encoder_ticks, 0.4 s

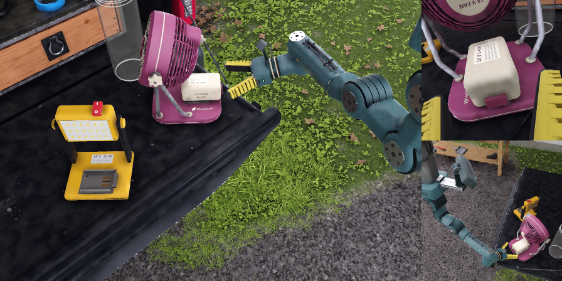R joints 20 0 76 9 73 -69 91, 551 3 89, 61 73 -31, 77 -64 0, 92. Torso joints 348. Base. Camera -96 629 929, 47 -40 -78, -67 -75 -1
2274,2049,2908,2153,2877,1258,3086,92,348,0,0,2048

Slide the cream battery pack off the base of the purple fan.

2246,2164,2705,2169,2975,1296,2988,92,348,0,0,2048
